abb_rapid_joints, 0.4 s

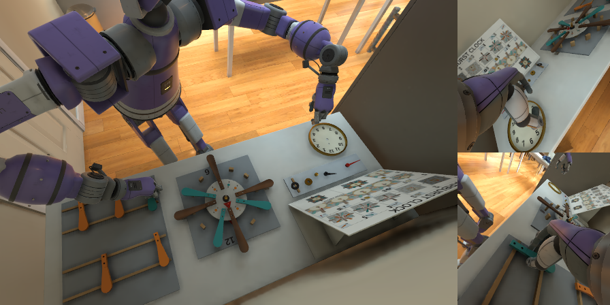R joints 92 106 -129 133 86 -14 -53, 185 -279 18, 0 0 -100, 51 86 0, 15, tips 15 31 125, 24 60 126, 6 62 126, -10 40 66. L joints 48 64 -24 97 90 -67 -41, 476 317 119, 0 0 -100, -59 81 0, 21, tips 17 -21 107, 17 -72 108, 6 -43 74, -10 -40 66. Torso joints 458. Base. Camera 545 -303 785, -28 38 -88, 77 63 3
T_ROB_R: MoveAbsJ [91.6,105.5,-128.8,133.3,86.0,-13.6,-52.5], vmax, fine, tool0;
T_ROB_R: g_MoveTo 14.9;
T_ROB_R: Set_thumb [15.0,31.2,124.6];
T_ROB_R: Set_index [23.7,60.2,125.8];
T_ROB_R: Set_middle [6.5,62.0,125.7];
T_ROB_R: Set_ring [-9.8,40.1,65.5];
T_ROB_L: MoveAbsJ [47.8,63.6,-24.1,96.8,90.0,-66.8,-41.2], vmax, fine, tool0;
T_ROB_L: g_MoveTo 21.4;
T_ROB_L: Set_thumb [16.9,-21.4,106.6];
T_ROB_L: Set_index [16.8,-72.2,107.9];
T_ROB_L: Set_middle [6.3,-43.3,73.8];
T_ROB_L: Set_ring [-10.1,-39.9,65.9];
Set_torso [458.3];
Set_base [0.0,0.0,0.0];

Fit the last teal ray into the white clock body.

T_ROB_R: MoveAbsJ [91.2,109.0,-125.0,136.2,87.7,-17.5,-53.3], vmax, fine, tool0;
T_ROB_R: g_MoveTo 0.3;
T_ROB_R: Set_thumb [16.0,44.3,120.7];
T_ROB_R: Set_index [22.7,55.2,123.8];
T_ROB_R: Set_middle [6.4,56.2,122.9];
T_ROB_R: Set_ring [-9.8,40.1,60.3];
T_ROB_L: MoveAbsJ [47.8,63.7,-24.1,96.8,90.0,-66.8,-41.2], vmax, fine, tool0;
T_ROB_L: g_MoveTo 21.7;
T_ROB_L: Set_thumb [17.0,-20.7,106.6];
T_ROB_L: Set_index [16.8,-72.3,107.8];
T_ROB_L: Set_middle [6.3,-43.5,73.3];
T_ROB_L: Set_ring [-10.0,-39.9,66.0];
Set_base [0.1,-0.3,0.0];
